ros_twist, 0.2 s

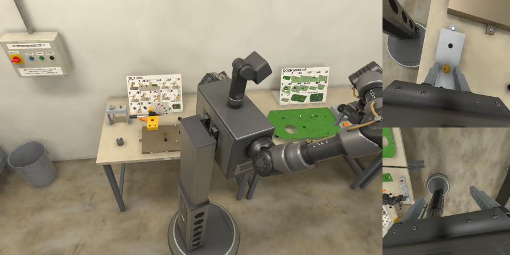R 410 -285 652, 0 0 -100, 0 -100 0, 110. L 176 328 37, -33 9 -94, 28 96 0, 35. Base. Camera -437 -650 1341, 29 64 -71, 92 -39 3

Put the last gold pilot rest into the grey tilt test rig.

right_twist: {linear: {x: 0.000, y: 0.000, z: 0.000}, angular: {x: 0.00, y: 0.00, z: 0.00}}
right_gripper: {position: 0.110}
left_twist: {linear: {x: 0.000, y: 0.000, z: 0.000}, angular: {x: 0.00, y: 0.00, z: -0.01}}
left_gripper: {position: 0.010}
cmd_vel: {linear: {x: 0.000, y: 0.000}, angular: {z: 0.00}}
